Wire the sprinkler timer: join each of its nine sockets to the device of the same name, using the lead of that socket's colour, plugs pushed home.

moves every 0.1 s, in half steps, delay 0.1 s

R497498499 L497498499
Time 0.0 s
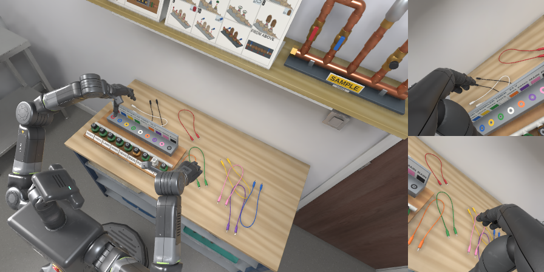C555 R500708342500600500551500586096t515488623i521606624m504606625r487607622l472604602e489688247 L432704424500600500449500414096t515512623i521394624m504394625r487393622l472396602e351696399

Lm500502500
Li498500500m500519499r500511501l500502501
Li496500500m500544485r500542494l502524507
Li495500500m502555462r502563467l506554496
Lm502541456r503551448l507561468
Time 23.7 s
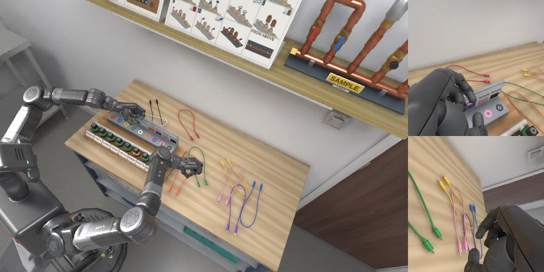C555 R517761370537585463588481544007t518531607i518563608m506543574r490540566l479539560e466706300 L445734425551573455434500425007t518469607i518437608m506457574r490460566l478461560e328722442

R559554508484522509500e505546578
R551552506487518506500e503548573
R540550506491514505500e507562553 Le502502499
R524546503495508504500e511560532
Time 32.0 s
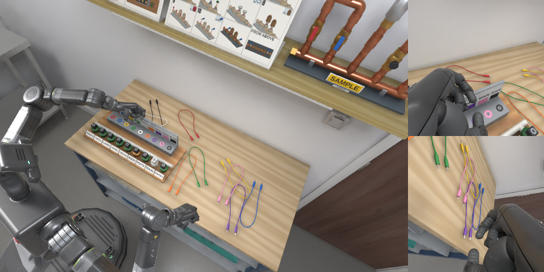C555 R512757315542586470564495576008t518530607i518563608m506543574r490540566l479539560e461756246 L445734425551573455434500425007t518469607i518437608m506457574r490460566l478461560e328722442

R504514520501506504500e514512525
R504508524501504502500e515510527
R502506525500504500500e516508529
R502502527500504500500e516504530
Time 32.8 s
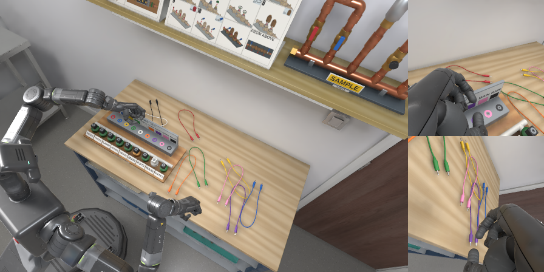C555 R514761324537587467570497572008t518530607i518563608m506543574r490540566l479539560e467759257 L445734425551573455434500425007t518469607i518437608m506457574r490460566l478461560e328722442

R498488526496502495500e514490529
R499486523496502495500e513488525
R499486521498502494500e510486524
R498486520498502494500e509486520
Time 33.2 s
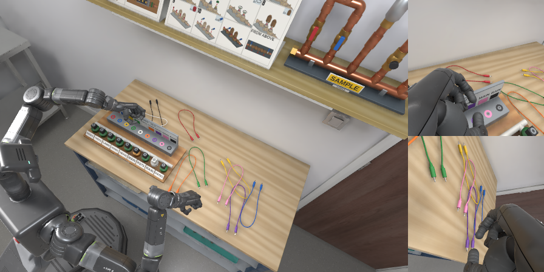C555 R515760330540585464571497571008t518530607i518563608m506543574r490540566l479539560e470757263 L445734425551573455434500425007t518469607i518437608m506457574r490460566l478461560e328722442

R499484517498502494500e508486516
R498486513496502495500e508486516
R499488509498502494500e505490509
R498488507499502496500e504492507
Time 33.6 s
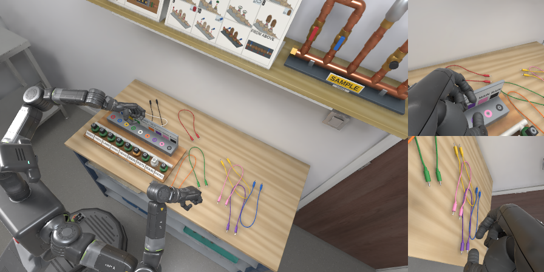C555 R515757333542582462572495569008t518530607i518563608m506543574r490540566l479539560e472754266 L445735425551573455434500425007t518469607i518437608m506457574r490460566l478461560e328722442

R497490505e503494509
R497492503499500498500e502496506
hold
hold
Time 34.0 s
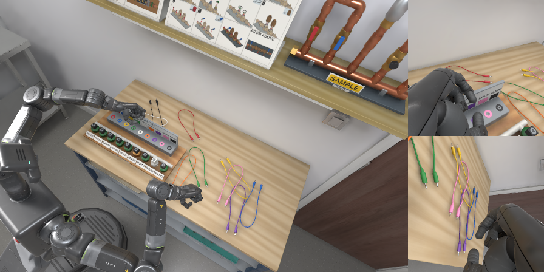C555 R515756335543581461572495569008t518530607i518563608m506543574r490540566l479539560e472752268 L445734425551573455434500425007t518469607i518437608m506457574r490460566l478461560e328722442

hold
hold
R501502508500504500500 L503504497
R504510520500508500500 L508510493
R514520537500514500500
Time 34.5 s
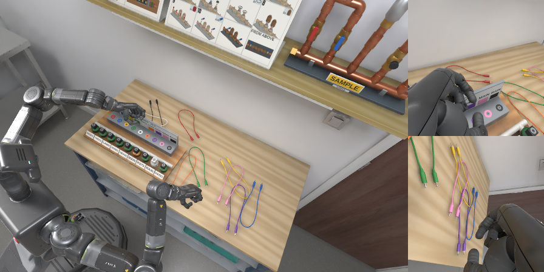C555 R515756335543581460573494568008t518530607i518563608m506543574r490540566l479539560e472753268 L445735425551573455434500425007t518469607i518437608m506457574r490460566l478461560e329723442

R521526552500520500500
R526534567499524498500
R530540577499528498500
R531542582499530498500 L497498499
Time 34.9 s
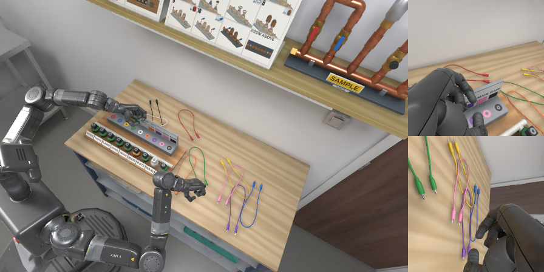C555 R520762345537581455581495558008t518530607i518563608m506543574r490540566l479539560e475756282 L446736424551573455434500425007t518469607i518437608m506457574r490460566l478461560e329723442

R531542580500530500500
R533542580499530498500
R531542574499528498500
R525544563499524498500
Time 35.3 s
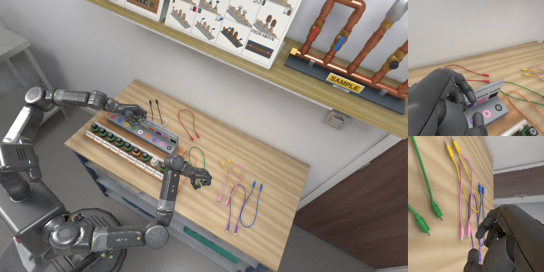C555 R527771361526581447592495539008t518530607i518563608m506543574r490540566l479539560e475759305 L446736424551573455434500425007t518469607i518437608m506457574r490460566l478461560e330723441

R518544549499518498500e481498570
R513542532501512497500
R506536517502506499500
R502528506
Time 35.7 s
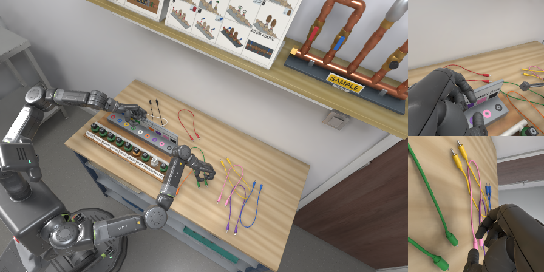C555 R531781372519580444597495526008t518530607i518563608m506543574r490540566l479539560e472759320 L446736424551573455434500425007t518469607i518437608m506457574r490460566l478461560e330723441

R500516500
R497506499
hold
hold
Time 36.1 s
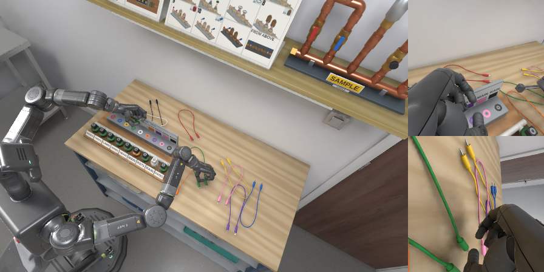C555 R532785373518581444597495525008t518530607i518563608m506543574r490540566l479539560e471761321 L446736424551573455434500425007t518469607i518437608m506457574r490460566l478461560e330723441

hold
R497504499499498498500
R498512501499496498500
R500518500500496500500
R504520501
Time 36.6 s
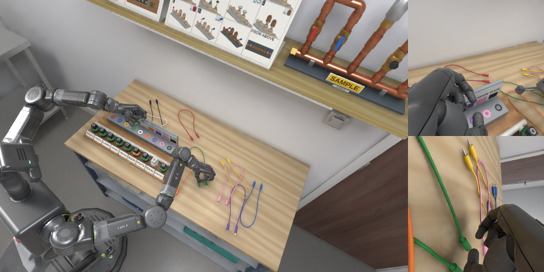C555 R532787373520580444596495526008t518530607i518563608m506543574r490540566l479539560e471762320 L446736424551573455434500425007t518469607i518437608m506457574r490460566l478461560e330723442

R509518501500498500500
R512512504
R511508503
R509506501
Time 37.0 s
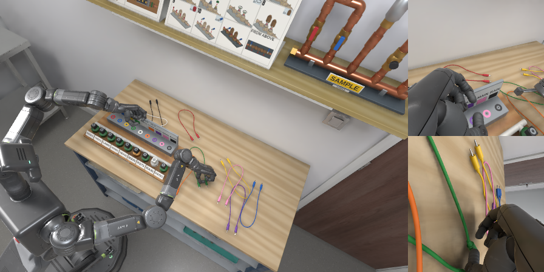C555 R534790374520581444596495528008t517531606i518563608m506543574r490540566l479539560e471763321 L446736424551573455434500425007t518469607i518437608m506457574r490460566l478461560e330723441

hold
hold
Rt500501500
hold
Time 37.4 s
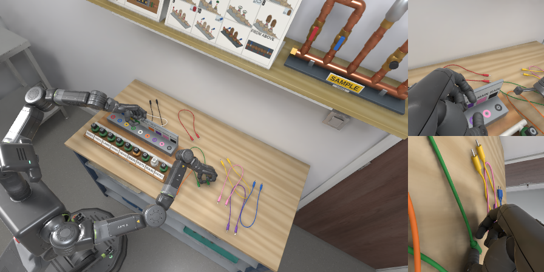C555 R535791374520581444596495528008t518530606i518563608m506543574r490540566l479539560e470763322 L446736424551573455434500425007t518469607i518437608m506457574r490460566l478461560e330723442

hold
hold
hold
R496498499502496499500t500504500i500496500
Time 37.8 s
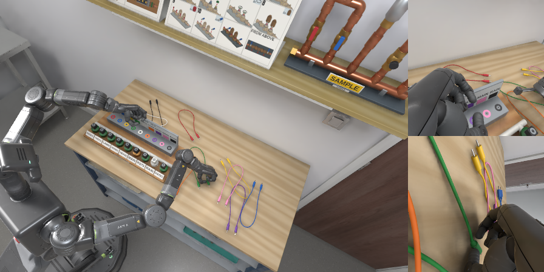C555 R535791374520581444596495528007t517531606i518563608m506543574r490540566l479539560e470763322 L446736424551573455434500425007t518469607i518437608m506457574r490460566l478461560e330723441

R491498499502494499500i500495500
R492498496500494500500t500504500i500495500
Ri501495500
R497498499t500499500i500499499
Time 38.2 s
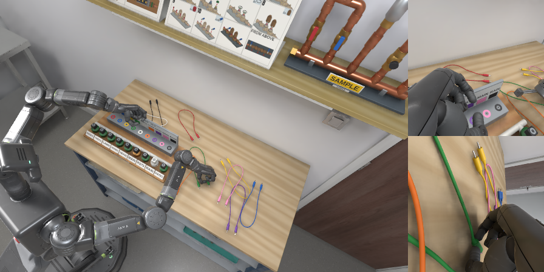C555 R534792374522581446595494531002t517535606i518560608m506543574r490540566l479539560e471764320 L446736424551573455434500425007t518469607i518437608m506457574r490460566l478461560e330723441

Rt501501498i501496497m500500499r500500499l500500499
Rt501506496i501492495m500500497r500500497l501500497
Rt502510494i502489494
Rt501508496i501492496m500500497r500500497l501501497 Lt500503500i499498500
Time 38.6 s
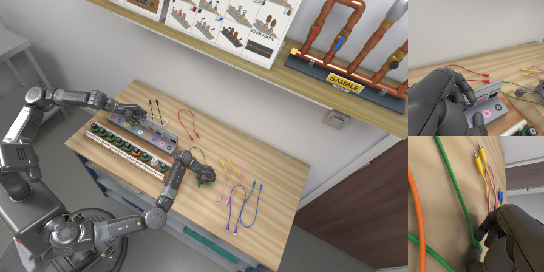C555 R534792374522581445595495531001t517535605i518558607m506543573r490540565l479539558e471764320 L446736424551573455434500425007t518469607i518437608m506457574r490460566l478461560e330723441

R497492499t501504498i501495498m500500497r500500497l501501497 Lt499508500i498492500
R498484501m500500497 Lt499512500i499489500
R496472501m500500497r500500497l500500498 Lt499509500
R492462501501500497500m500500497r500500497l500500498
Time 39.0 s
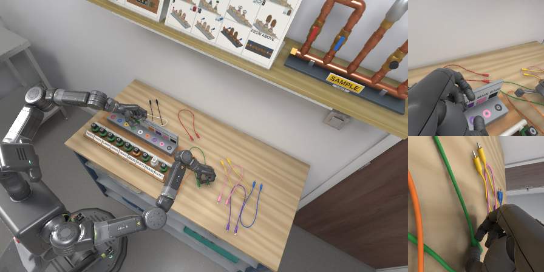C555 R535791374522581445595495531001t518535605i518558607m506543569r490540561l479540555e471764320 L446736424551573455434500425018t517476607i517430608m506457574r490460566l478461560e330723442

R486448502502496493500
R478434503501494491500m500500497r500501497l500501498
R469420508504490486500
R463410510504486482500
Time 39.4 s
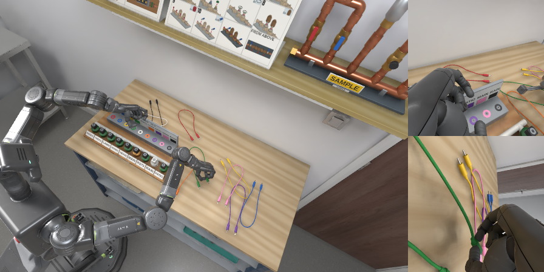C555 R532781374527580447594491533001t518535605i519558607m506544565r490540558l479540552e472761319 L446736424551573455434500425025t517481607i517425608m506457574r490460566l478461560e330723442

R457406510506484481500m500501498r499501499l500501499e509474482
R455404511510484480500e508470485
R455404511510484480500t500505498i501494498m500501499r499502499e506472487
R454402513512482479500i501495498e504474492
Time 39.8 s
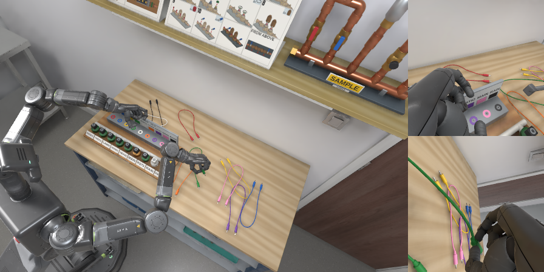C555 R525762377543578454588477542001t518535605i519558607m506544563r490542556l478542551e474756315 L446736424551573455434500425025t517481607i517425608m506457574r490460566l478461560e330723441

R456404513513482481500i501494497e504474494
R456402513513480481500i501495497
R454406513513480483500
R454402513515480482500
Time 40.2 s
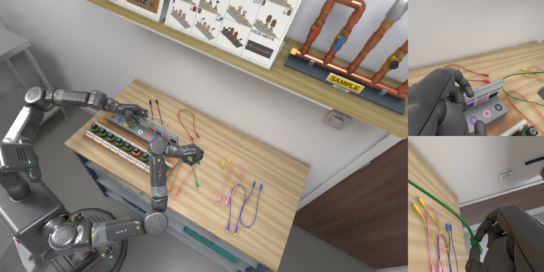C555 R517743380559574468577461551001t518535606i519557608m506545563r490543556l478542551e475751313 L446736424551573455434500425025t517481607i517425608m506457574r490460566l478461560e330723442

R453402511518480484500
R455404511518480484500
R456404513518478484500e498468501
R456404513518478486500e498468501
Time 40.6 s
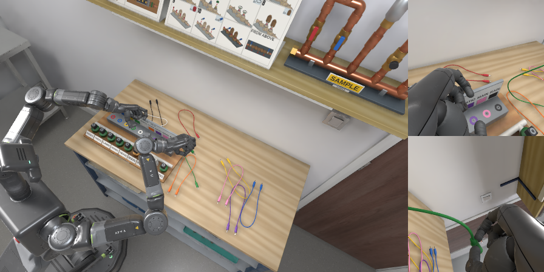C555 R508723384571569486563446555001t518535606i519557608m506545563r490543556l478542551e475745313 L446736424551573455434500425025t517481607i517425608m506457574r490460566l478461560e330723442

R457404510521478487500e497470503
R456406513521476487500e496474508
R456406513522476489500e495474510
R458406512522476489500e495476510
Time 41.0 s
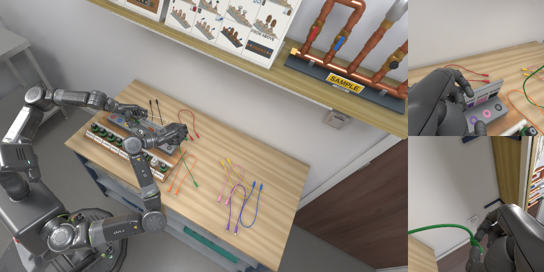C555 R500703387578562508548432556001t518535606i519557608m506545563r490543556l478542551e474739314 L446736424551573455434500425025t517481607i517425608m506457574r490460566l478461560e330723441

R461408511522476491500e494476508
R465414509522476491500e496480506
R473424509523474492500
R487438511523474492500 L497498499
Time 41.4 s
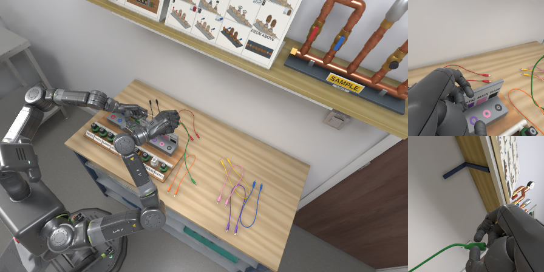C555 R492684391579553530533421551001t518535606i519557608m506545563r490543556l478542551e473733316 L446736424551573455434500425025t517481607i517425608m506457574r490460566l478461560e330723441

R497444509523474494500
R501446510523474494500
R501442508522476495500
R501432510522476497500
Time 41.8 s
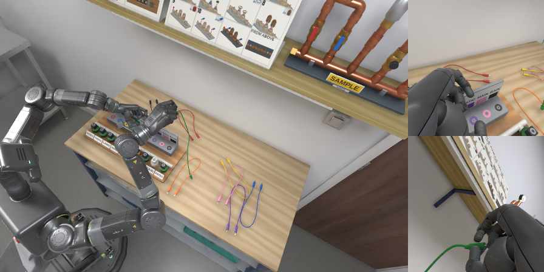C555 R491672394573543552521412543001t517535606i519557608m506545563r490543556l478542551e473734315 L446736424551573455434500425025t517481607i517425608m506457574r490460566l478461560e330723441

R501418508520476498500
R499408509518478498500
R499400509518478498500t501507497i501493496e483452518
R497396511519478500500t501508496 L499498498
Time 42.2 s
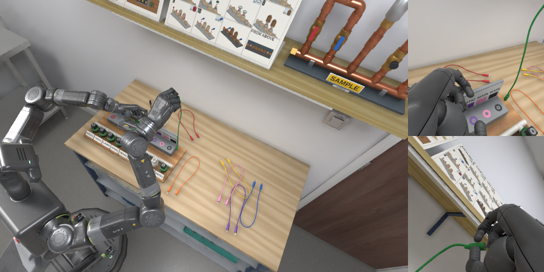C555 R491656397564534569513407533001t517535606i519557608m506545563r490543556l478542551e471730318 L446736424551573455434500425025t517481607i517425608m506457574r490460566l478461560e330723441

R499394509519478500500t501509496i501491495 L514498485
R497396509519478500500t502510495i502490494 L530498471500498500500
R499406509517480501500t501512494i502489493 L550498454
R500420506515482499500 L560496446
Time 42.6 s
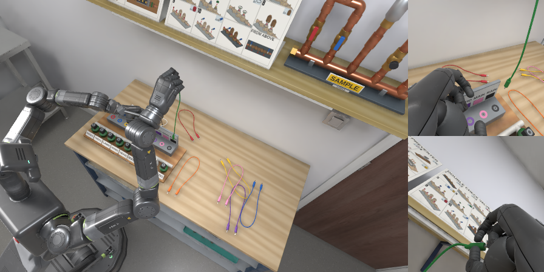C555 R491634400551524582509403523001t517535606i518557608m506545563r490543556l478542551e466717323 L449736422551573455434500425025t516481607i517425608m506457574r490460566l478461560e333722440

R499442503511488501500t502513493i503488493 L556498448e561484469
R498462501508494499500 L542496461e544488475
L520496479
R494492502502498499500 L504498492
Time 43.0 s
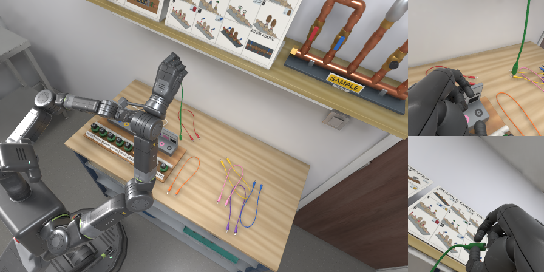C555 R491621401543518588508402516001t517535606i518557608m506545563r490543556l478542551e460708326 L461736412551573455434500425025t516481607i517425608m506457574r490460566l478461560e345719434

Rt501511494i502490494
Rt500507497i501493497
Rt501506497i501494497
hold
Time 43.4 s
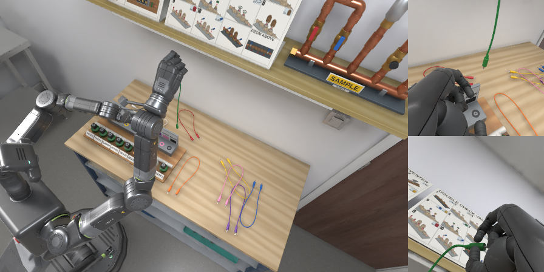C555 R491621402542517589507401515001t517535606i518557608m506545563r490543556l478542551e460708326 L462736411551573455434500424025t516481607i517425608m506457574r490460566l478461560e346719434

hold
R495498497
hold
hold
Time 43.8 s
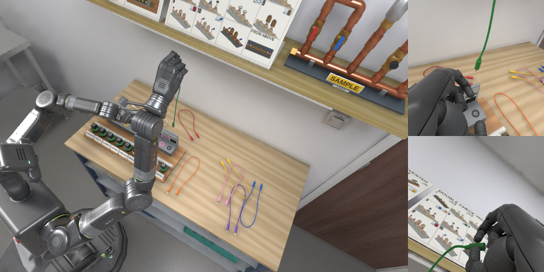C555 R491621401542517589507401515001t518534606i518557608m506545563r490543556l478542551e460708326 L462736411551573455434500425025t516481607i517425608m506457574r490460566l478461560e346720434

hold
hold
hold
hold
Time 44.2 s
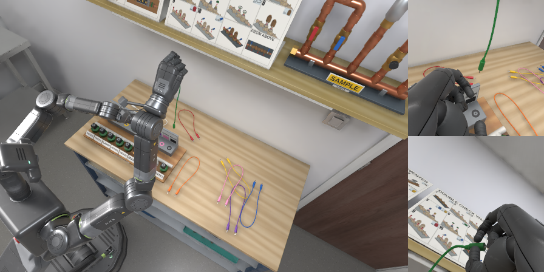C555 R491621401542517589507401515001t518534606i518557608m506545563r490543556l478542551e460708326 L462736411551573455434500425025t516481607i517425608m506457574r490460566l478461560e346720434

hold
hold
hold
hold
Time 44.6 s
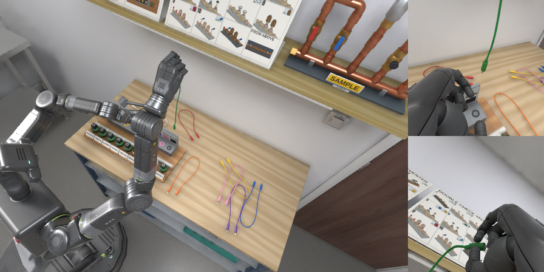C555 R491621401543517589507401515001t518534606i518557608m506545563r490543556l478542551e460708326 L462736411551573455434500425025t516481607i517425608m506457574r490460566l478461560e346720434

hold
hold
hold
hold
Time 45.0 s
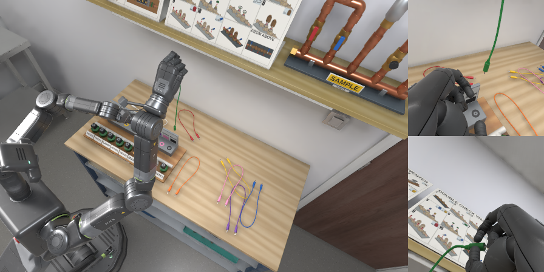C555 R491621401542517589507401515001t518534606i518557608m506545563r490543556l478542551e460708326 L462736411551573455434500425025t516481607i517425608m506457574r490460566l478461560e346720434

hold
hold
hold
hold
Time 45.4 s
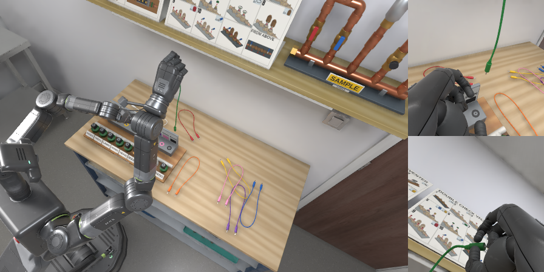C555 R491621401542517589507401515001t518534606i518557608m506545563r490543556l478542551e460708326 L462736411551573455434500425025t516481607i517425608m506457574r490460566l478461560e346720434

hold
hold
hold
hold
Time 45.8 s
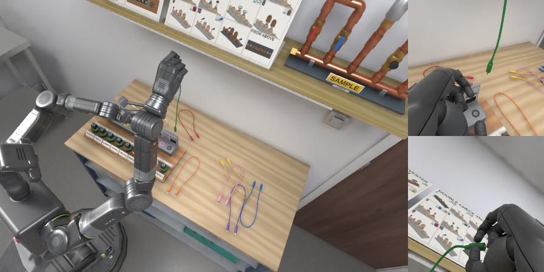C555 R491621401542517589507401515001t518534606i518557608m506545563r490543556l478542551e460708326 L462736411551573455434500425025t516481607i517425608m506457574r490460566l478461560e346720434

hold
hold
R499496509 L509502501502500499500t500499500i500502500
R504498520 L525506504503500501500t500495500i500505500
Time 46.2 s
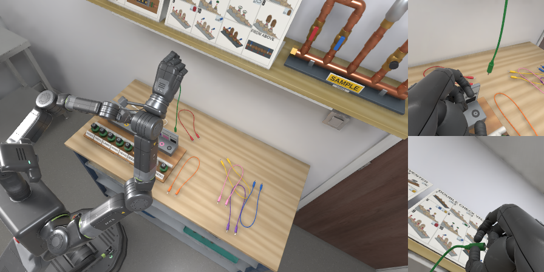C555 R491621401542517589507401515001t518534606i518557608m506545563r490543556l478542551e460708326 L462736411551573455434500425025t516481607i517425608m506457574r490460566l478461560e346720434

R506498525 L542514507504500501500i500505500
R508498525 L556518509504500501500i500505500
R506498523 L561520507505500503500i500504500
R506498523 L559516508505500503500t500498500
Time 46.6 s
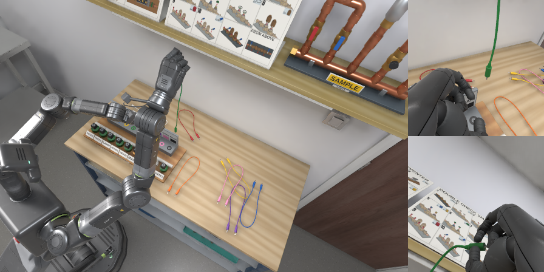C555 R493621406542517589507401515001t518534606i518557608m506545563r490543556l478542551e458706328 L470739412551575457434501425018t516476607i517431608m506457574r490460566l478461560e353722430

R504496524t500506498 L546512506504500501500t501498500
R503496522 L531508505504498499500t500500499i500502499
R499496515 L514504504t500495498i501507497m500500498r500500498l501500498
L503500501t500500499i500502499m500500501r500500501l501500500
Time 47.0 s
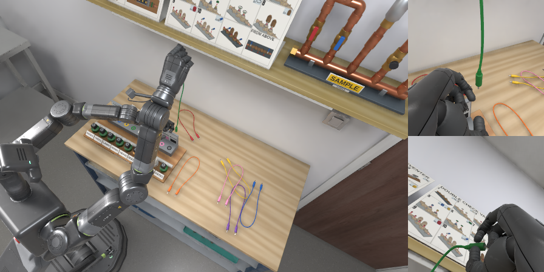C555 R495621411542517589507401516001t517534606i518557608m506545563r490543556l478542551e454704331 L481742413549577459434502425014t517474606i517433608m506457574r490460566l478461560e363724423

Lt501494498i501505498m500500499r500500499l500500499
Lt500501501i499496501m500500501r500500501l500500501
L497498499t500501501
Li499496502
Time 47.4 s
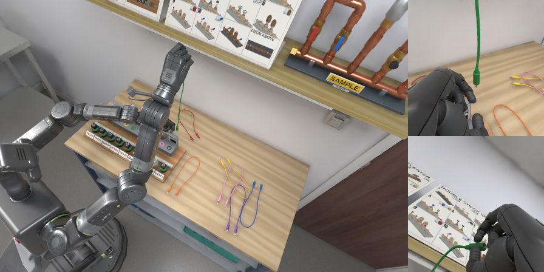C555 R495621412542517589507401515001t517534607i518557608m506545563r490543556l478542551e454703331 L482743414550577460435503424008t517470605i518437606m506457573r490460565l479461559e364724423

hold
hold
hold
hold
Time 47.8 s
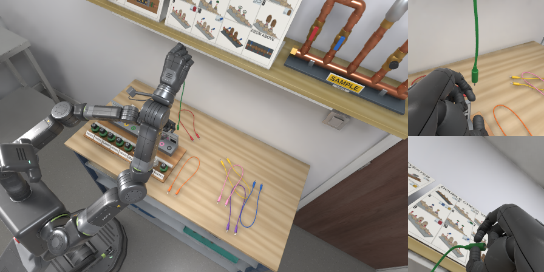C555 R496621412542517589507401515001t517534607i518557608m506545563r490543556l478542551e454703331 L482743414550577460435503424013t517473606i517433608m506457574r490460566l479461559e364724423

hold
L503490503498500501500
R497498497 L509484510494500502500
L517480513490500501500
